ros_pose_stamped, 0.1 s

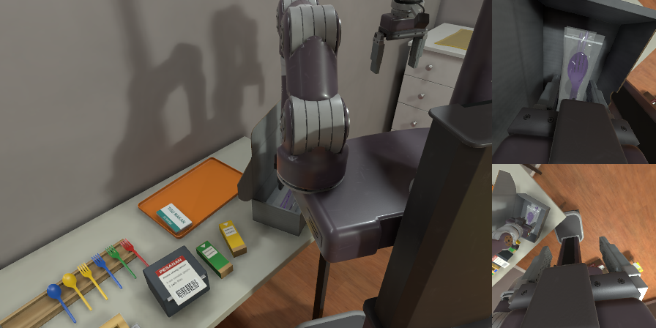R 327 -128 425, 0 0 -100, 0 -100 0, 94. L 326 133 73, -1 0 -100, -64 -77 1, 53. Base. Camera -445 404 796, 78 -14 -61, -21 -98 -5
right_pose: {position: {x: 0.3266, y: -0.1283, z: 0.4252}, orientation: {x: 1.000, y: 0.000, z: -0.001, w: 0.000}}
right_gripper: {position: 0.0940}
left_pose: {position: {x: 0.3263, y: 0.1331, z: 0.0728}, orientation: {x: 0.940, y: -0.342, z: -0.004, w: 0.002}}
left_gripper: {position: 0.0533}
base: {forward: 0.0000, left: 0.0000, turn_left: 0.000}

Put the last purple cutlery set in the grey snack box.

right_pose: {position: {x: 0.3259, y: -0.1284, z: 0.4262}, orientation: {x: 1.000, y: 0.000, z: 0.000, w: 0.000}}
left_pose: {position: {x: 0.3276, y: 0.1344, z: 0.0545}, orientation: {x: 0.940, y: -0.342, z: -0.001, w: 0.002}}
left_gripper: {position: 0.0508}
base: {forward: -0.0002, left: -0.0001, turn_left: 0.000}
